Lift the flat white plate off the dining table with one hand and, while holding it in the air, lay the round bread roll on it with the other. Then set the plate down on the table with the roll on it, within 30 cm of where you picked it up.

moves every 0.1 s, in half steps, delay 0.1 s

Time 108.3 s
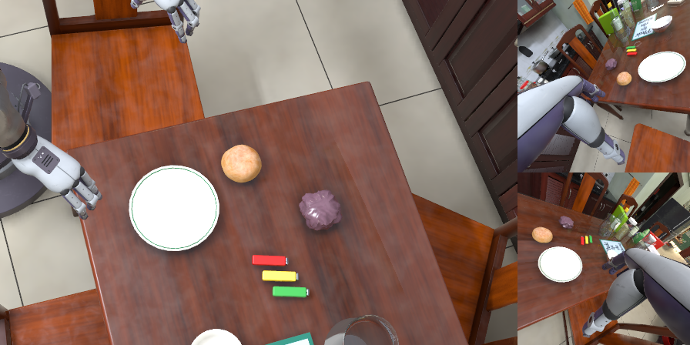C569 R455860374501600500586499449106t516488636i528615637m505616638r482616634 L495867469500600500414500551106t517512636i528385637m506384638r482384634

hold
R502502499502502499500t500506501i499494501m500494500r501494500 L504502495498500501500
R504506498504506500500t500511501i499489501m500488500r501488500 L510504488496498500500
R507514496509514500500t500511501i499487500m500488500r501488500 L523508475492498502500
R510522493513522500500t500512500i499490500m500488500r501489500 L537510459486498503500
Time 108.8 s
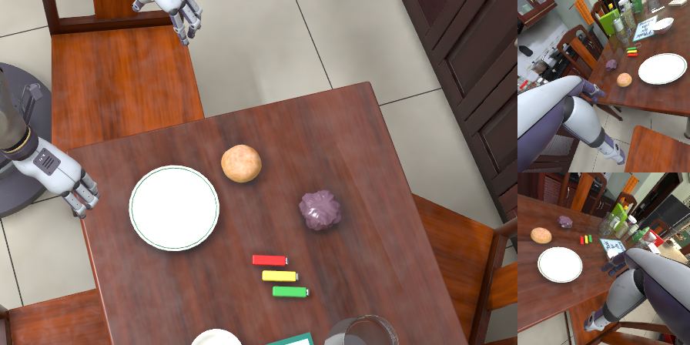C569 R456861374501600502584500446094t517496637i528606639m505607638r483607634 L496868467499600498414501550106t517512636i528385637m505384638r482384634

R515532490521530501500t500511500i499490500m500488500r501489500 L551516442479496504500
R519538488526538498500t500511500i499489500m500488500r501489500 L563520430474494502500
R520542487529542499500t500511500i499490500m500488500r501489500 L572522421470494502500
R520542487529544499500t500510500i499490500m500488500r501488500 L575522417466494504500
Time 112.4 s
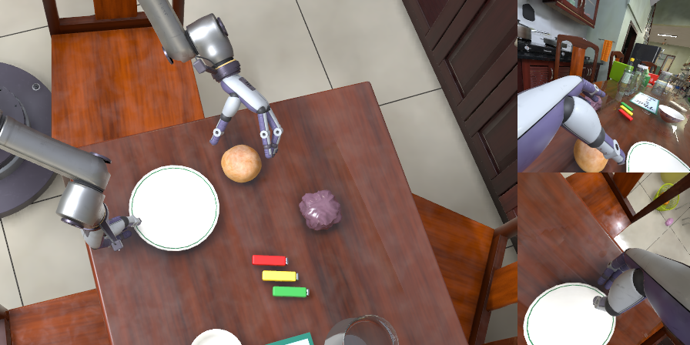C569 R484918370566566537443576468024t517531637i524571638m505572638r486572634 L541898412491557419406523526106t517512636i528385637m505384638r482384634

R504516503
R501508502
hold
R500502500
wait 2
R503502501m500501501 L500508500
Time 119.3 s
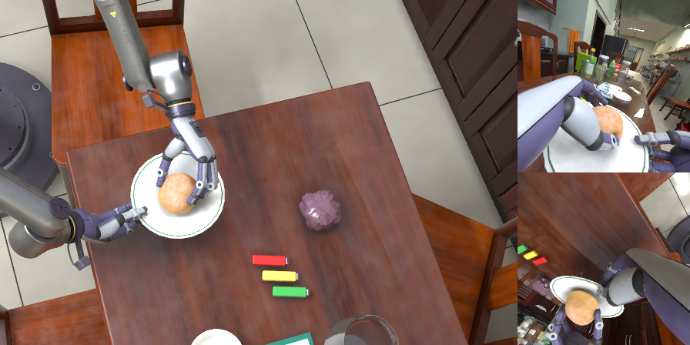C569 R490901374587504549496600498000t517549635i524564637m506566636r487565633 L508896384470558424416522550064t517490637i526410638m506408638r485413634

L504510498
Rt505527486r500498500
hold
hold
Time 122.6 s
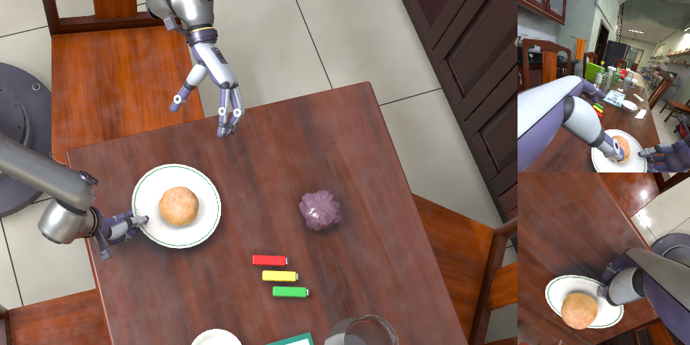C569 R490917374580540546465592480000t517550635i524564637m505566636r487563633 L517873415470558424416522550104t517509637i528389638m505388638r483388634

R504510503488500520500t504526486i499482493
R505512502488500520500
R505510502487502522500
R504508503489502522500
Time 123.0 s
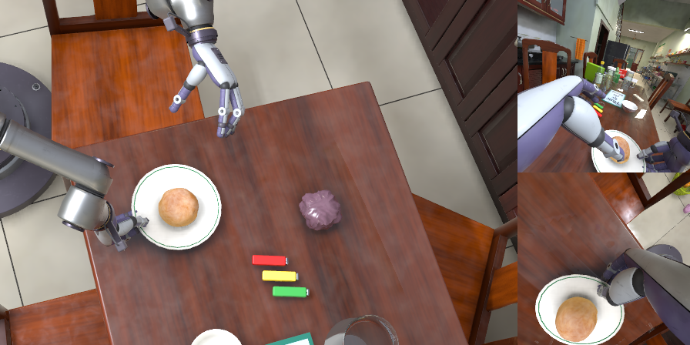C569 R491919374572557541451582472000t517552634i524565638m506566637r487564633 L517873415470558424416522550104t517509637i528389638m506388638r483388634

R502506504492500515500
R501506502495500507500t504524487m500495498r500495498
hold
R500500500
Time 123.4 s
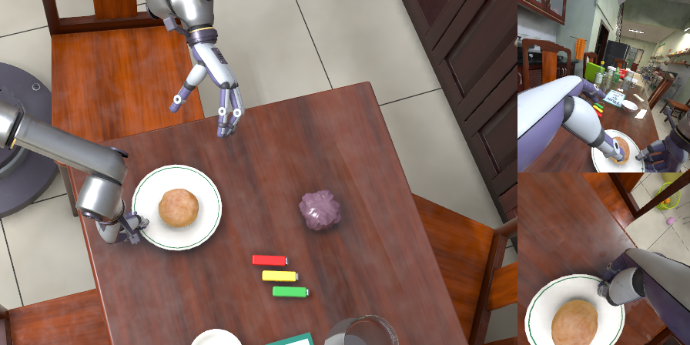C569 R491921374565567536442574467000t517552634i524565638m506567637r487565634 L517873415470558424416522550104t517509637i528389638m505388638r483388634

hold
R500500500501500502500
R500500500
hold
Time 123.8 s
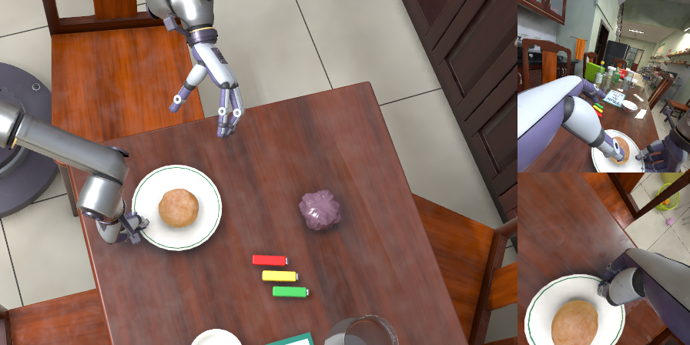C569 R491921374564568536441574466000t517552634i524565638m505567637r487565634 L517873415470558424416522550104t517509637i528389638m505388638r483388634

R500500500t502517492i499487495m500496498r500496498
Rt501505498i500496499m500499500r500499500
Rt500499500i500501500m500501500r500501500
Rt500499500i500501500m500501500r500501500
Rt500498500i500502500m500502500r500502500
R500500500498500501500t500498500i500502500m500502500r500502500
Rt500490501i501505500m500507500r500505499
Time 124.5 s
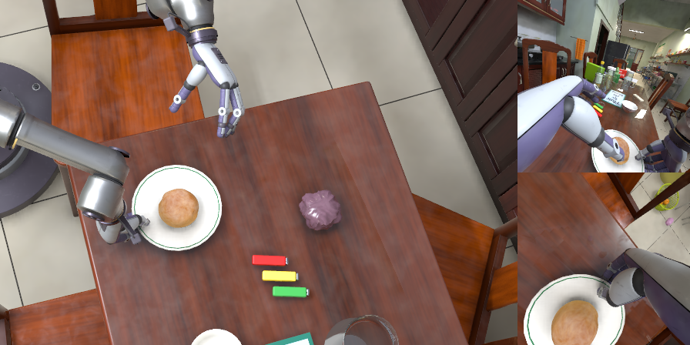C569 R491921374564568536441574467002t517550635i524567638m506569637r487568634 L517873415470558424416522550104t517509637i528389638m506388638r483388634

Rt500485501i501506499m500509500r499506500
Rt500486501i501507499m500510500r500503500
Rt500490501m500510501
Ri500505500m500510502
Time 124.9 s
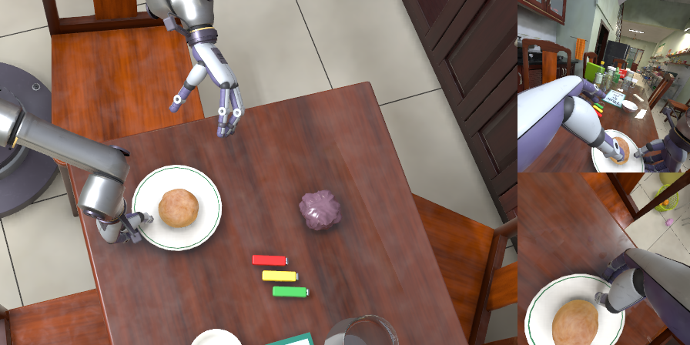C569 R491921374564568536441573466019t517537636i524572637m505573636r486573634 L517873415470558424416522550104t517509637i528389638m506388638r483388634

R495504498i500504501
R488502495m500510503
R479500490501500502500
R473496487
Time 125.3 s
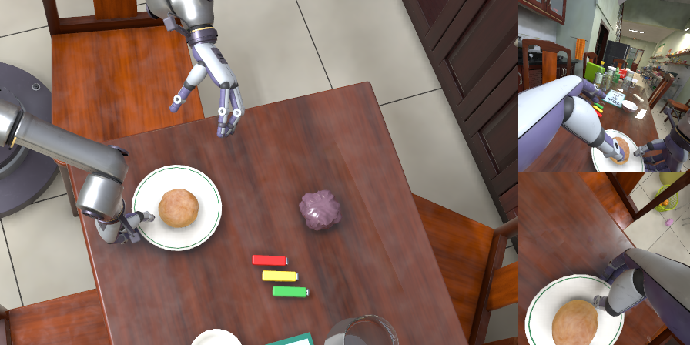C569 R490920374564568536441573466027t517532636i525575637m506577636r486573634 L517873415470558424416522550104t517509637i528389638m505388638r483388634

R469488482i500499501m500508503
R467476479i500496500m500506502
R465462480t500499501i500495500m500501501
R465450480m500493499
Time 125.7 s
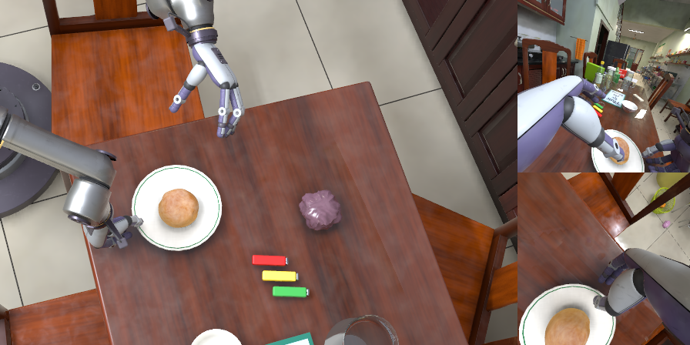C569 R484917370564568536441573466032t517532636i525575638m506585639r486573634 L517873415470557424416522550104t517509637i528389638m505388638r483388634

R464438478m500490499
R465434480m500491499
R469436482m500493499
R475446486
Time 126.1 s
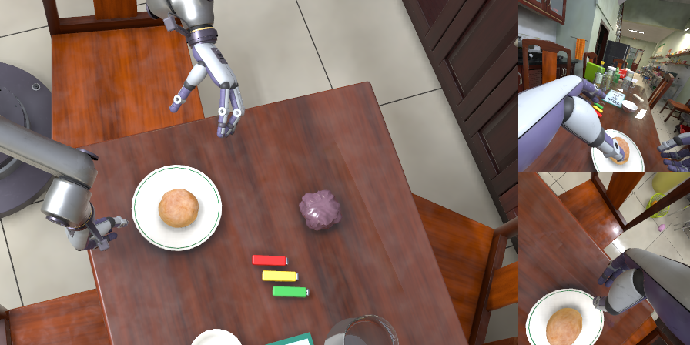C569 R476904365564568536441573466026t517531637i524572638m505576638r486573634 L517873415470557424416522550104t517509637i528389638m506388638r483388634

R481462489
R487478493
R496490497
R500496500
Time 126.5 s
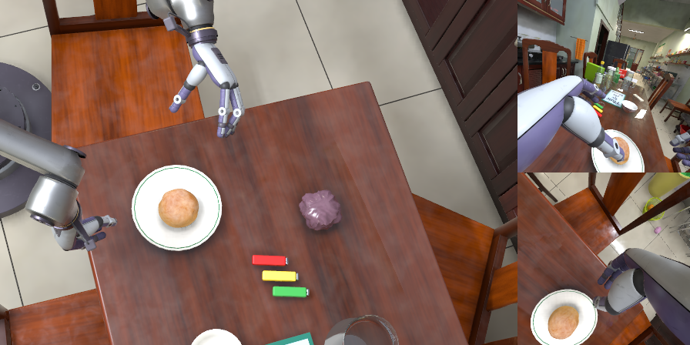C569 R471896363564568536440573466025t517531637i524572638m505572638r486573634 L517873415470558424416522550104t517509637i528389638m506388638r483388634

hold
hold
hold
hold
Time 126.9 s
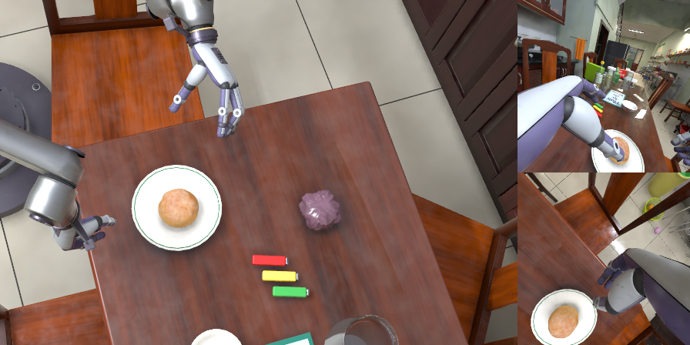C569 R471895363564568536440573466025t517531637i524572638m505572638r486573634 L517873415470558424416522550104t517509637i528389638m506388638r483388634

hold
hold
hold
hold
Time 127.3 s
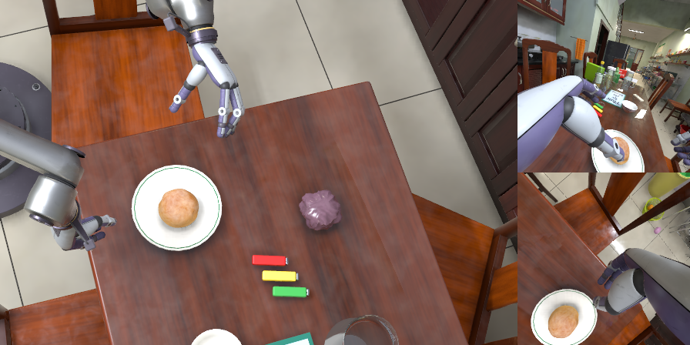C569 R471895363564568536441573466025t517531637i524572638m506572638r486573634 L517873415470558424416522550104t517509637i528389638m506388638r483388634

done
